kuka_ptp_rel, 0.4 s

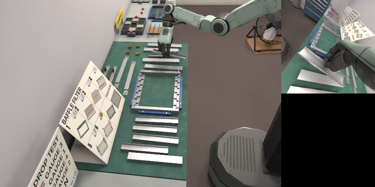R joints 26 42 53 36 -107 -104, 650 -160 94, 0 1 -100, 9 100 1, 0, tips 20 48 148, 30 65 150, 9 64 150, -14 52 68. Torso joints 711. Base. Camera 414 1144 976, 23 -70 -67, -96 -26 -6

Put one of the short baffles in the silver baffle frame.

PTP_REL {A1 -9.48, A2 -0.60, A3 0.57, A4 0.08, A5 0.74, A6 0.97}
